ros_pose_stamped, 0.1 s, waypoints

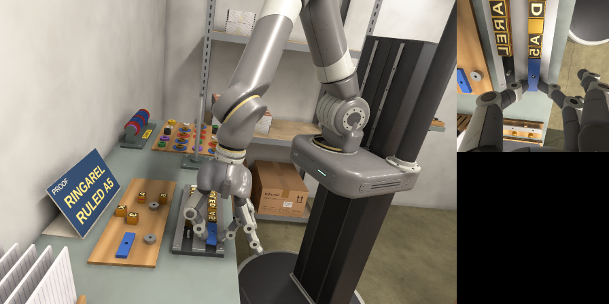R 510 169 45, 10 4 -99, -93 36 -8, 16, tips 0 -21 176, 30 94 176, 0 19 178, -30 102 174. Base. Camera 726 636 463, -40 -83 -39, -91 38 13
pose: {position: {x: 0.5104, y: 0.1691, z: 0.0454}, orientation: {x: -0.566, y: 0.823, z: -0.011, w: 0.053}}
gripper: {position: 0.0163}
thumb: {thumb_x: 0.0000, thumb_y: -0.0207, thumb_z: 0.1755}
index: {index_x: 0.0303, index_y: 0.0944, index_z: 0.1763}
middle: {middle_x: 0.0000, middle_y: 0.0189, middle_z: 0.1778}
ring: {ring_x: -0.0303, ring_y: 0.1015, ring_z: 0.1742}
base: {forward: 0.0000, left: 0.0000, turn_left: 0.000}

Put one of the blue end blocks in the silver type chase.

pose: {position: {x: 0.5103, y: 0.1690, z: 0.0458}, orientation: {x: -0.568, y: 0.821, z: -0.011, w: 0.053}}
gripper: {position: 0.0021}
thumb: {thumb_x: 0.0000, thumb_y: -0.0187, thumb_z: 0.1745}
index: {index_x: 0.0303, index_y: 0.0948, index_z: 0.1764}
middle: {middle_x: 0.0000, middle_y: 0.0149, middle_z: 0.1768}
ring: {ring_x: -0.0303, ring_y: 0.1035, ring_z: 0.1732}
base: {forward: -0.0007, left: 0.0000, turn_left: 0.000}
